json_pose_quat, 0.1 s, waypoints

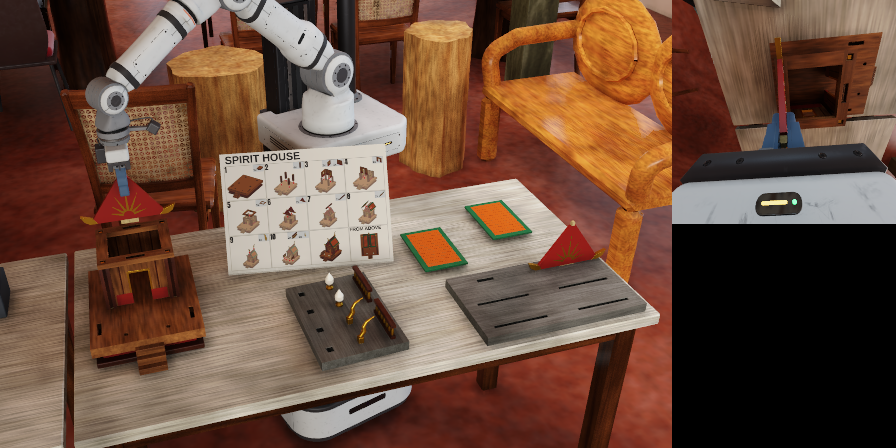R 184 -616 282, 0 0 -100, 96 -27 0, 8. Base. Camera 1730 -994 1105, -73 44 -52, 53 85 -2
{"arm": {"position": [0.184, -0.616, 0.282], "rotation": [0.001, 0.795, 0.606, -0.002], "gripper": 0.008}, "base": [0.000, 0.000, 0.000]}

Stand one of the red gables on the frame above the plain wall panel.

{"arm": {"position": [0.184, -0.616, 0.278], "rotation": [0.001, 0.796, 0.606, -0.001], "gripper": 0.000}}
